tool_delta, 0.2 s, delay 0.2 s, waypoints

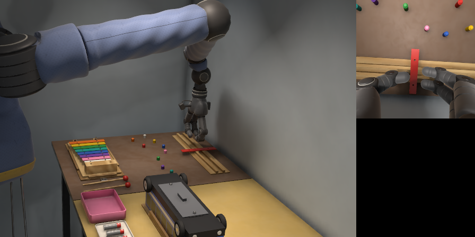R 109 655 1786, -1 100 -1, -35 1 94, 25, tips 0 -24 159, 15 23 161, -15 23 161. Base. Camera 719, 2 31 95, 100 -6 0

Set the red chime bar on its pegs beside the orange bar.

R485497518500499500501t500500500i500500500m500500500 B500500500
